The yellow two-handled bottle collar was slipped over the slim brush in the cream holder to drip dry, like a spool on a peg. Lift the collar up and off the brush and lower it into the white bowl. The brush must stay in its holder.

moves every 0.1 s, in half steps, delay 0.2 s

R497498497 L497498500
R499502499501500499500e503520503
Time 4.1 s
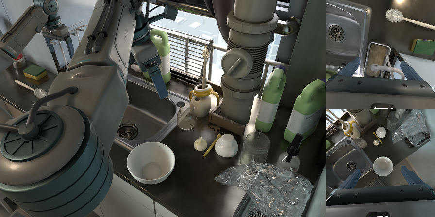C541 R490601386524596510537501407110e468557290 L383650513500600500412500548110e333628445

R504506501503498494500e506560508
R511522514506498489500e507624518
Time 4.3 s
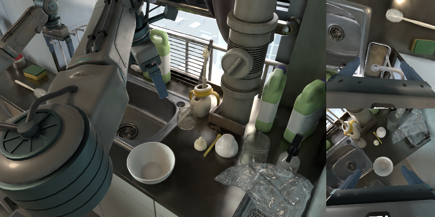C541 R490601386524596510537501407110e468557290 L383651513500600500412500548110e333628446

R519540530508496480500
R524556546508496474500 L499496499
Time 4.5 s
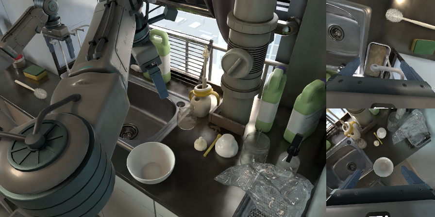C541 R491603387527596512537501407110e468566291 L383651513500600500412500548110e333629446

R527566561510496470500
R530568572508496469500
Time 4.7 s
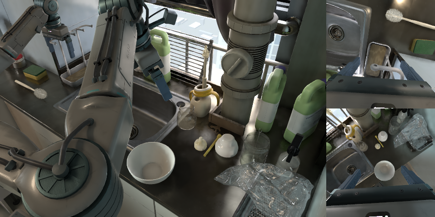C541 R493607390533593515539501408110e469581295 L384650513500600500412500548110e333628446

R530570580507498465500
R531570586505498463500
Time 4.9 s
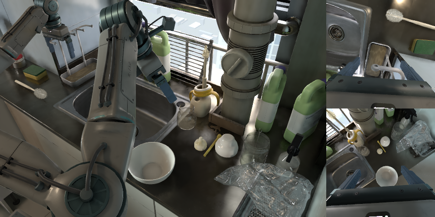C541 R496614396541589518540500408110e467600303 L384650513500600500412500548110e333628446

R531570589504498462500
R532568590502500463500
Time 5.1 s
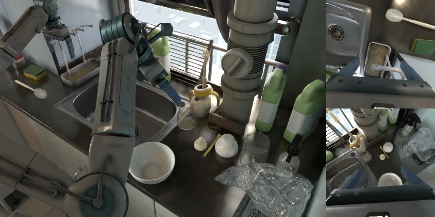C541 R500622406552583521541497409110e462617314 L383650513500600500412500548110e333628446

R531568592502500463500
R529568593501500462488
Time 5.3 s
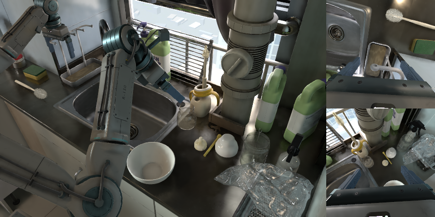C541 R502626412558578521540495409110e454631325 L383650513500600500412500548110e333628445

R525566595501500462500
R524564596498500462500
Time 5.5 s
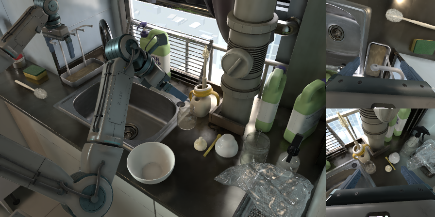C541 R505633420566572522539491409110e445641335 L383650513500600500412500548110e333628445

R524562596498500462500
R524562596498500462500
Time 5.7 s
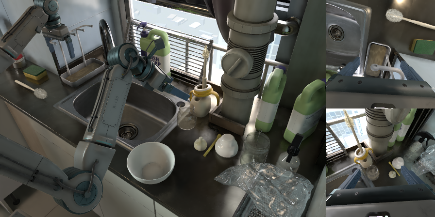C541 R508640430576562521537485408099e436648344 L383650513500600500412500548110e333628445

R522562597498500462500
R521558593500500463500
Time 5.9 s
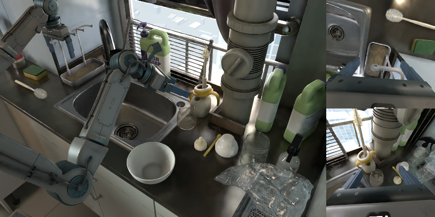C541 R510646439582554520535481408098e428652352 L383650513500600500412500548110e333628445

R515552585498500467500
R512542571498498473500
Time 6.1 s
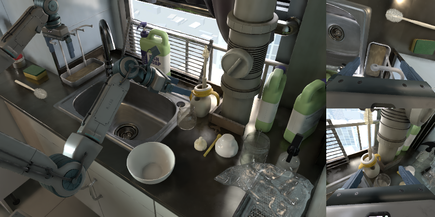C541 R512650445586547520533478408098e422653360 L383650513500600500412500548110e333628445

R508530552498498479500
R506520534500498486500
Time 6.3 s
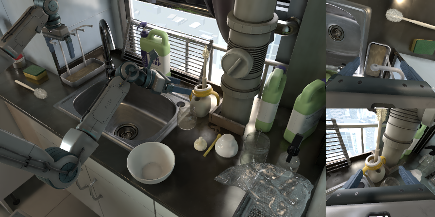C541 R513654452590539519531474408098e418654366 L383650513500600500412500548110e333628445

R503508517500498492500
hold
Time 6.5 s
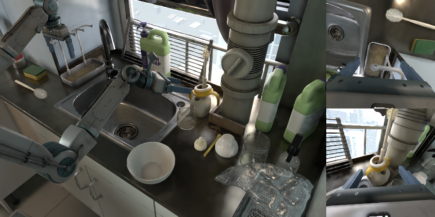C541 R514657456592534520530472409098e416653369 L383650513500600500412500548110e333628445

R497498500
hold
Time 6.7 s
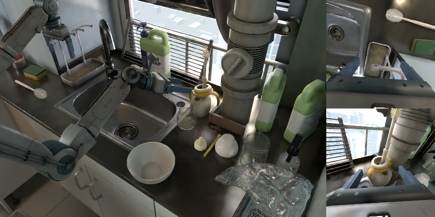C541 R514657456592534520530472409098e416653369 L383650513500600500412500548110e333628445

hold
R497496500
hold
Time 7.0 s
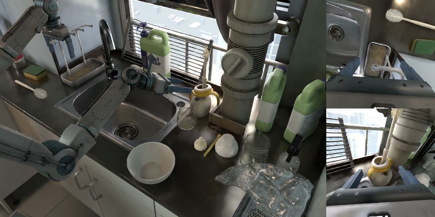C541 R514657456592533520530472409098e416653369 L383650513500600500412500548110e333628445

R497494500
R496492499
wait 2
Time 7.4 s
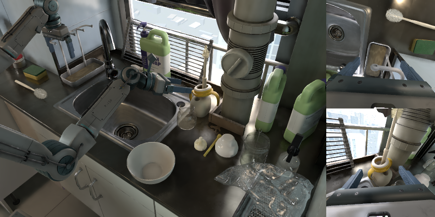C541 R514657456592533520530472409098e416653369 L383650513500600500412500548110e333628445

hold
R507502501
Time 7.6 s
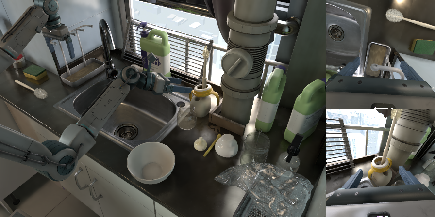C541 R514657456592533520530472409098e416653369 L383650513500600500412500548110e333628445

R520506505500502500500
R538514510499504499500
R552520512499504499500
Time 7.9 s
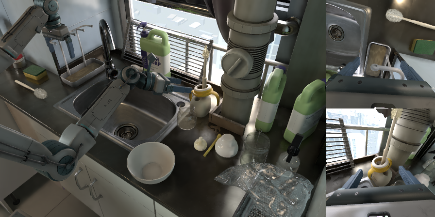C541 R515657456592533520530472409098e417653370 L383650513500600500412500548110e333628445

R557524511499506499500
R555522509
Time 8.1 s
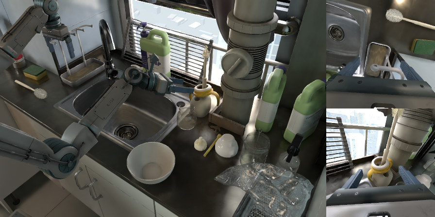C541 R518659457592533519529471409098e419650372 L383650513500600500412500548110e333628445

R547518507499504499500
R540514505
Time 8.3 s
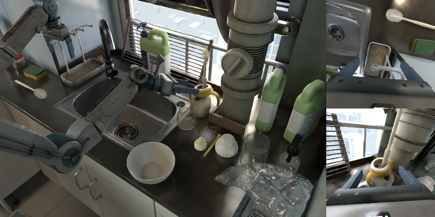C541 R525662459593533517527471408098e422648375 L384650513500600500412500548110e333628445

R528508505
R520506503500500500496
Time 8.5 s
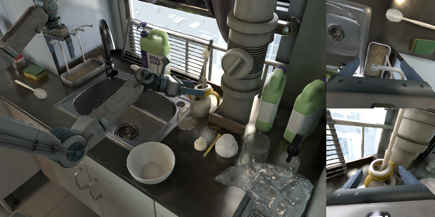C541 R528663459593533516526471408098e424645377 L383650513500600500412500548110e333628445

R511500503
R506500500
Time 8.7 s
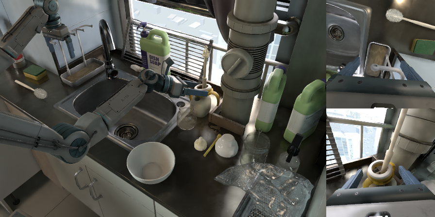C541 R531664460593533516526470408098e426644378 L383650513500600500412500548110e333629445

hold
R499496499500500500496
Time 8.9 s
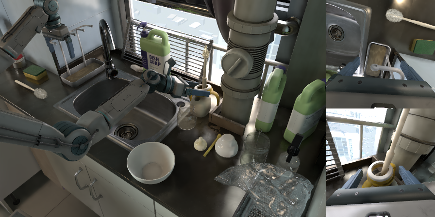C541 R532665460593533516526470408094e426643379 L383650513500600500412500548110e333629445

hold
R499494499500500500496
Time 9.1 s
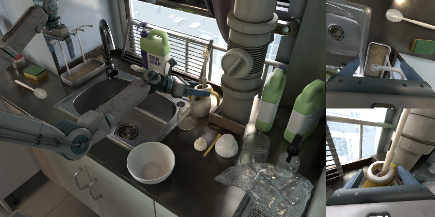C541 R533665460593533516526470408089e426643379 L383650513500600500412500548110e333629445

hold
R499496499500500500496
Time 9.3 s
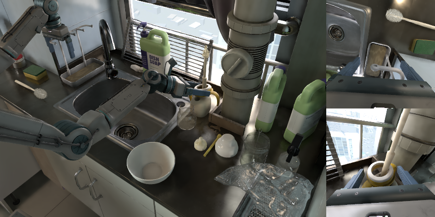C541 R533665460593533516526470408085e427643379 L383650513500600500412500548110e333628445

hold
R496496499500500500496
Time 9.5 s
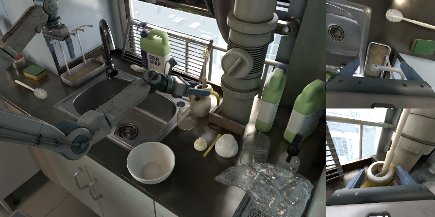C541 R533665460593533516526470408081e427643379 L383650513500600500412500548110e333628445

hold
R496496499501500499496
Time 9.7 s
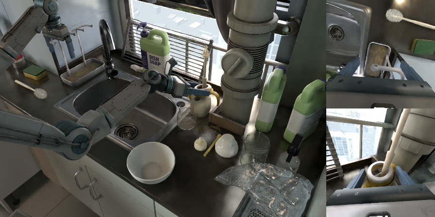C541 R533665460593533516526470408078e427643379 L383650513500600500412500548110e333628445

hold
R499496499500500500496
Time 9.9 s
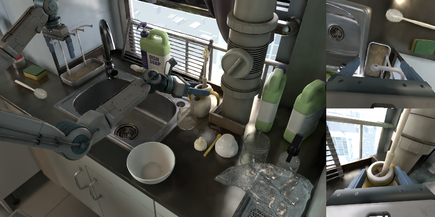C541 R533665460593533516526470408076e426643379 L383650513500600500412500548110e333628445

hold
R499496499500500500496
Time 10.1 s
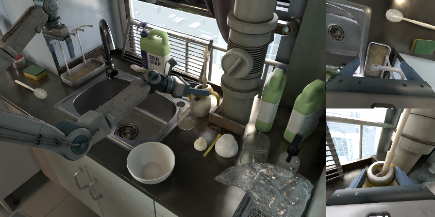C541 R533665460593532516526471408076e426643379 L383650513500600500412500548110e333628445

R499494499
R497486497
